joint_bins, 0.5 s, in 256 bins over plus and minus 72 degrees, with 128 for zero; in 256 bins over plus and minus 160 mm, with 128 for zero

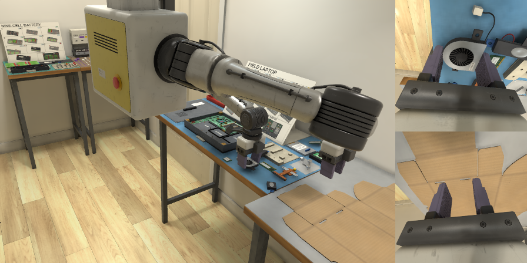R joints 67 84 -89 112 80 -71 -58, 385 -483 125, 0 0 -100, 100 -5 0, 38. L joints 64 -13 -102 81 65 -81 4, 337 -200 32, 0 0 -100, 100 -7 0, 57. Torso joints 376. Base. Camera -433 -840 624, 57 70 -44, 79 -62 3

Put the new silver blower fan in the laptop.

128 128 128 128 128 128 128 104 139 135 140 150 137 114 137 139 128 128 128 128
